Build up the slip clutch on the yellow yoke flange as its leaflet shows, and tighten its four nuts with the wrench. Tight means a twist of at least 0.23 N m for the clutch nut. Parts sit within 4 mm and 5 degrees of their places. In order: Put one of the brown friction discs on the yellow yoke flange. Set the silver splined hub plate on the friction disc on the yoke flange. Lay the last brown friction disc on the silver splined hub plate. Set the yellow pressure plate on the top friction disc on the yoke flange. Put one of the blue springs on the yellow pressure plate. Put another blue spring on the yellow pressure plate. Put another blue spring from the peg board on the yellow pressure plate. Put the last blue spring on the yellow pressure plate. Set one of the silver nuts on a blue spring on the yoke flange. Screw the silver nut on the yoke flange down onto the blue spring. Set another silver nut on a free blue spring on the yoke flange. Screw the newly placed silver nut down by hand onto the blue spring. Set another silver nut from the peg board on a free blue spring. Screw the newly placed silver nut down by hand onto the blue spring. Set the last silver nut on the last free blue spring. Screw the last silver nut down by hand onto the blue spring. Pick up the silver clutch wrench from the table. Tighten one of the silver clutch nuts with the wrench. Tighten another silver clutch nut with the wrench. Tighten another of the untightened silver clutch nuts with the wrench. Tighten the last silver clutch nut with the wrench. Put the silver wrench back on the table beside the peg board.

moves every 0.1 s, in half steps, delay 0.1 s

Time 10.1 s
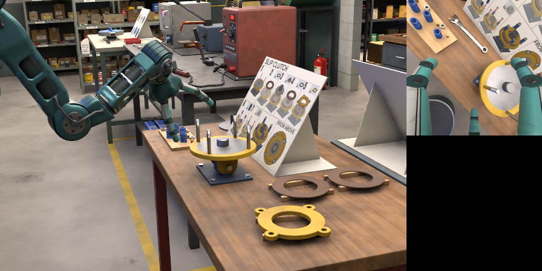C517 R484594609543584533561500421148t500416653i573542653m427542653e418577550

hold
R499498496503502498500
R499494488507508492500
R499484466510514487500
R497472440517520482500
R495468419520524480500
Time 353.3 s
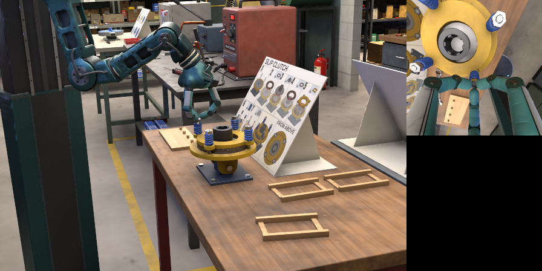C517 R494593600500600500401500486011t500486638i512507638m488507638e417560613

R499498498500390500500t500502498i499500498m501500498
R502498499500390500500
R504502499502398499500
R504512499503436500500
R502522499501486502500
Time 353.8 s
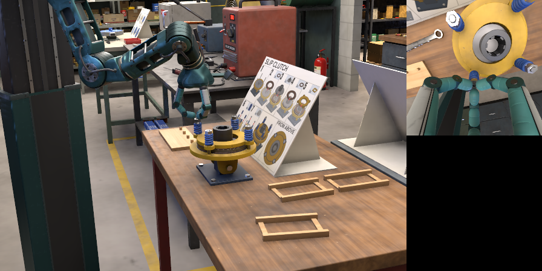C517 R494593600500600500458500409009t500487637i511506636m489506637e428557607

R497518500498544501500
R497516500498588501500
R498516501501608502500t500498502i501501502m499500502
R500516500501612502500t500498503m499501503
R498516501500612500500t500497503i502501503
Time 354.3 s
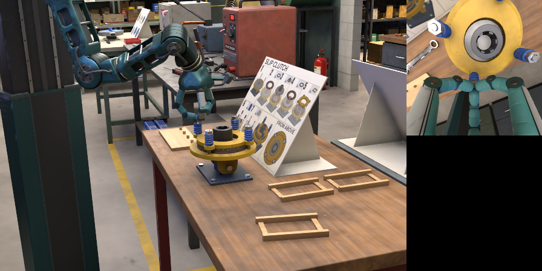C517 R494594600500600500424500435007t500489634i510506635m490506634e422559609

R500514500500606500500t500497504m498501504
R501504502500568500500i502501504
R501494502t500497504
R500492500i502501503m497501503
Rt500498502
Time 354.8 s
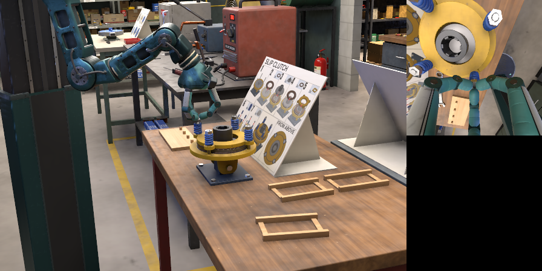C517 R494593600500600500400500500009t500487637i511506637m489506637e417560614

R500498500t500500499i500500499m500500499
R500498500t500501498i499500498
Rm501499498
Rt500501499
hold
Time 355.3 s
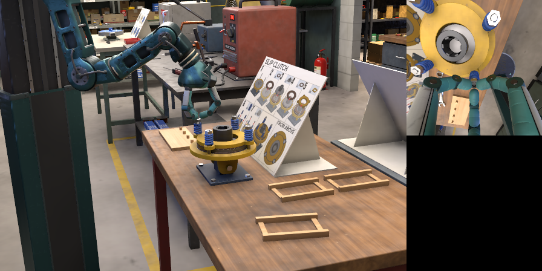C517 R494593600500600500400500500010t500487637i511506637m488507637e417560614

hold
R500500500500456500500
R498500501500410500500
R499500498500392500500
R502498499500390500500
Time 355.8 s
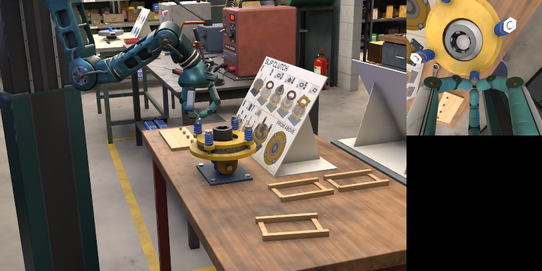C517 R493593600500600500405500468009t500487637i511506637m489506637e418560612

R503500498500390500500
R502502499501398502500
R500512500501436502500
R500522500503484500500
R498518501501542502500
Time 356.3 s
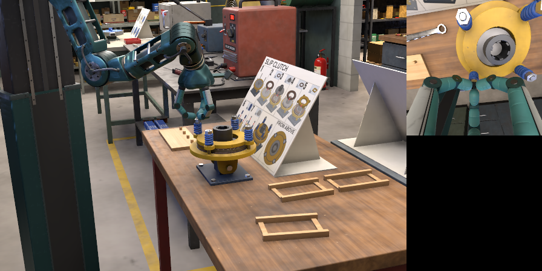C517 R494594600500600500465500406009t500487636i511506636m489506636e429556606

R497516500500588503500
R498516501500608503500t500499502
R498516501500612500500t500498503i502501503m499501503
R498516501500612500500
R498514501500606500500
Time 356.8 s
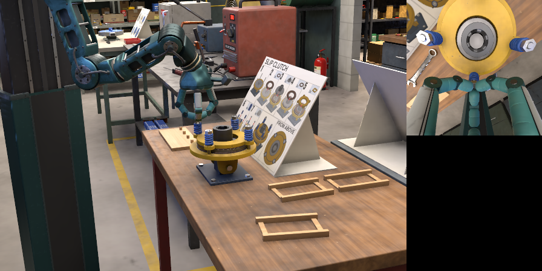C517 R494594600500600500412500452007t500489634i510506635m490506634e420559611

R501502502500568500500t500497504m498501504
R501492502500518500500t500497504i503502504
R500492500500460500500
R500496500500414500500i501500500
R500498500500396500500t500501499i499499499m500500499
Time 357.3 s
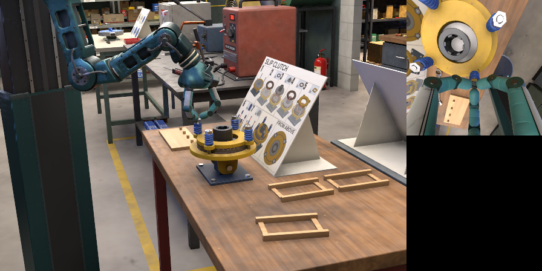C517 R494593600500600500401500486011t500486638i512507638m488507638e417560613

R500498497500392500500t500502498i499499498m501500498
R503498498500390500500
R504502499502396499500
R502514499502436499500
R500522500500486500500
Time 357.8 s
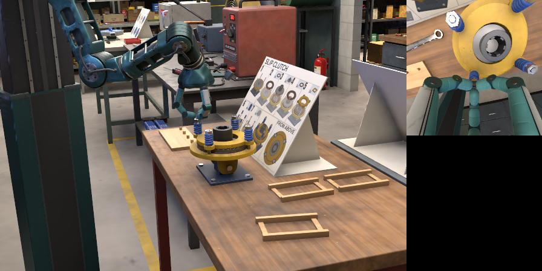C517 R494593600500600500458500409009t500487637i511506636m489506637e428557607

R497518500500544503500
R497518500500588503500
R498516501501608502500t500498502
R498516501501612502500i501501503m499501503
R498516501500614500500t500497503
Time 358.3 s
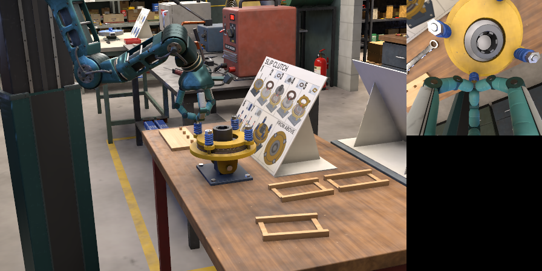C517 R494594600500600500424500435007t500489634i510506635m490506634e422559609

R498512501500606500500t500497504m498501504
R501502502500566500500i502501504
R501492502500518500500t500497504i503502504
R500492500498460501500t500497503m498501503
R502496499500414500500i501501500m499500500
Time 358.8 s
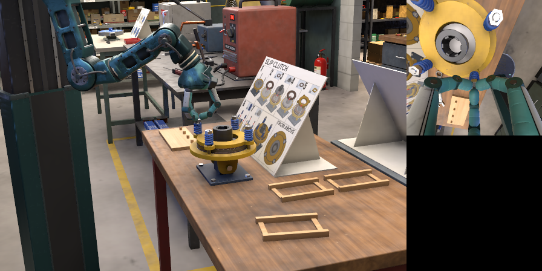C517 R494593600500600501400500498009t500487637i511506638m489506637e417560614

R502498499500396500500t500501499i499500499m500500499
R500498497500392497500t500502498i499499498m501500498
R502498499502390499500
R503502500500396500500
R503512500500436500500
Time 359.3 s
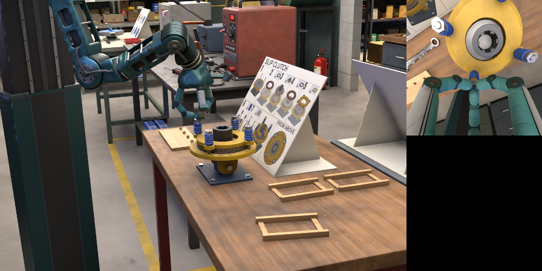C517 R493593600500600500441500419009t500487637i511507637m489506637e425558608

R502522499500486500500
R499518498501544502500
R497518500501588502500
R497516500501608502500t500498502i501501502
R498516501500612503500t500498503m499501503
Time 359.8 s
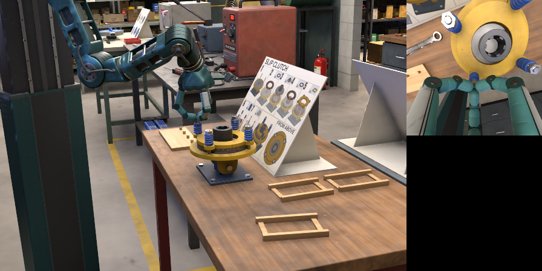C517 R494594600501600500438500421007t500489635i510506635m490506635e425558608

R498516501498614501500i502501503
R498512501500606500500t500497504
R500502500500566500500i503501504m498501504
R500492500500518500500t500497504
R500492500500460500500t500497503m498501503
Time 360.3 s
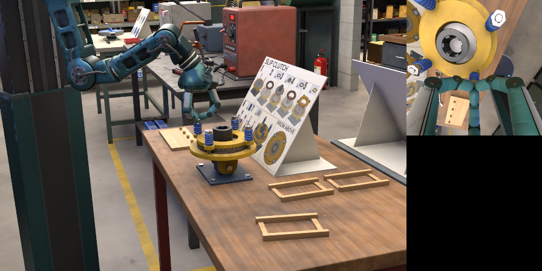C517 R494594600500600500400500498007t500488636i510506636m490506636e417560614

R502496499499414498500i501500500m499500500
R502498499499394498500t500501499i499500499m500500499
R502498499500390500500t500502498i499499498m501500498
R502498499500390500500
R502502499502398499500
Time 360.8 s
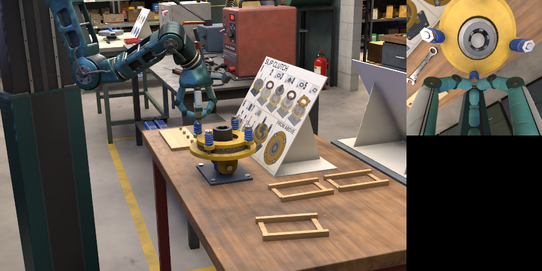C517 R493593600500600499426499433010t500486638i512507637m488507637e423559609

R502514499503436500500
R502522499501486502500
R500518500498544501500
R497518500500588503500
R498516501501608502500t500498502i501501502
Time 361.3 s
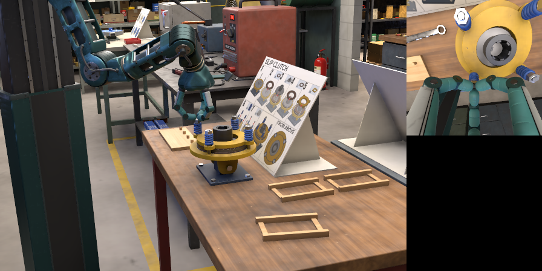C517 R494594600501600500454500411007t500489635i510506635m489506635e427557607

R498516501501612502500t500498503m499501503
R498516501500612500500i502501503
R500514500500606500500t500497504m498501504
R501504502500568500500i502501504
R501494502t500496504i503502504m498501504
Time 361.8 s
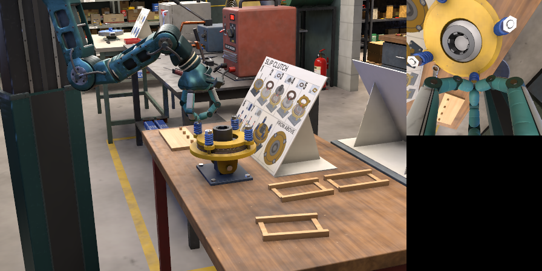C517 R494594600500600500401500489006t500489635i510506635m490506635e417560613

R500492500m498501503
Rt500498502
R500498500t500501499i499500499m500500499
Rt500502498i499499498m501500498
R500498500
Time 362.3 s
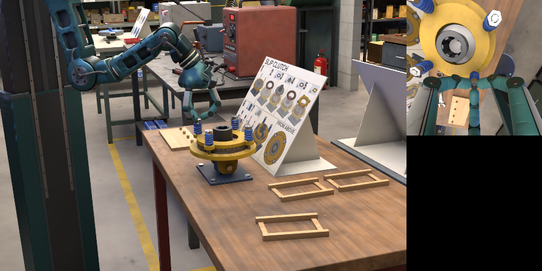C517 R494593600500600500400500500012t500485639i513507638m488507638e416560614

hold
hold
R500500500500456500500
R500500500500410500500
R502500499500392500500
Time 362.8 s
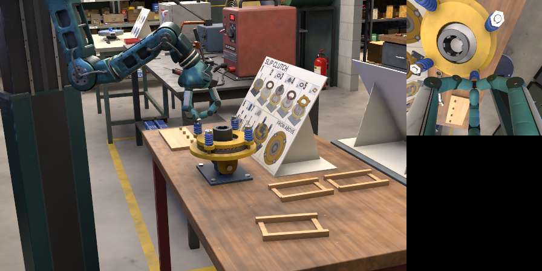C517 R494593600500600500401500488009t500487637i511507637m489506637e417560613

R502500499500390500500
R502500499500388500500
R502502499500396500500
R502512499503436500500
R500522500501486502500
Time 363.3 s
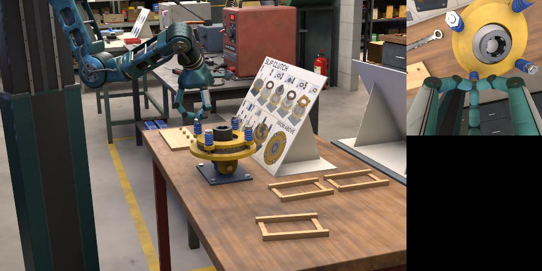C517 R494593600500600499458499409009t500487637i511507637m489506637e428557607

R497518500500544500500
R497518500501588502500
R498516501501608502500t500499502
R498516501500612503500m499501503
R498516501500612503500t500498503i501501503
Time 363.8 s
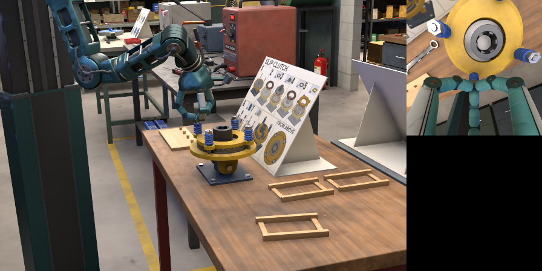C517 R494594600501600500424500435007t500488634i510506635m490506634e422559610

R498514501500606500500
R501502502500568500500t500497504m498501504
R501492502500518500500t500497504i502501503
R503492500500460500500i502501503m497501503
R500496500500414500500i501500500m499501500
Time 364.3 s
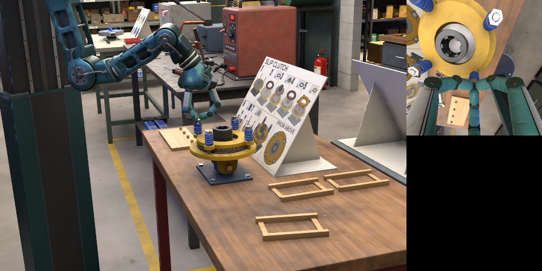C517 R494594600500600500400500498009t500487637i511506637m489506638e417560614

R499498498499396498500t500501499i500500499m500500499
R500498497499390498500t500501498m501499498
R502498499500390500500
R503502500503398500500t500501499
R503512500503436500500
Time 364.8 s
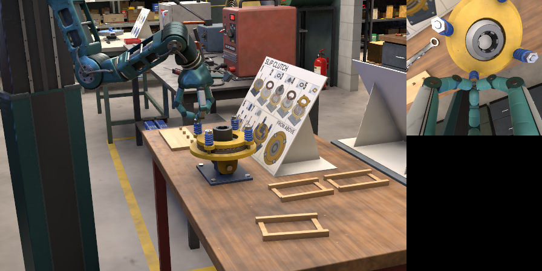C517 R493593600500600499442499419010t500487637i511507637m489507637e425558608

R502522499500484500500
R499518498498542501500
R497518500500588503500
R497516500501608502500t500498502
R498516501501614502500t500498503m499501503
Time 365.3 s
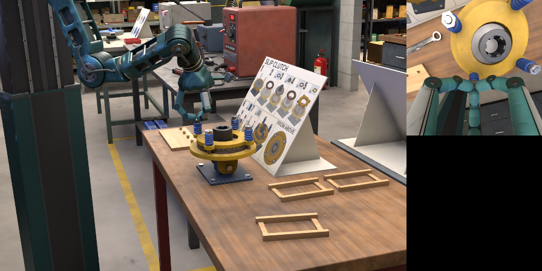C517 R494594600500600500439500421007t500489635i510506635m490506635e425558608

R498516501501614502500i502501503
R498514501500604500500t500497504
R500502500500566500500m498501504
R501492502500518500500i502501504
R501492502498460501500t500497503i502501503
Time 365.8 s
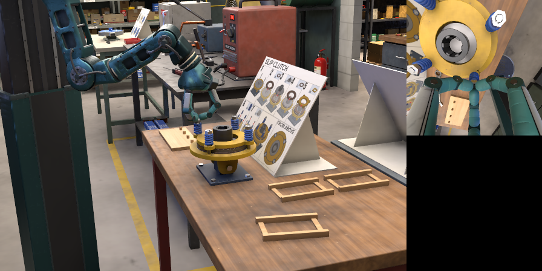C517 R493594600500600501400500498007t500488636i511506636m490506636e417560613

R502496499497416500500i501500500
R500498497499396498500t500501499i499500498m500500499
R500498497502390499500m501500498
R502498499502390499500t500502498
R503502500500398500500t500501499
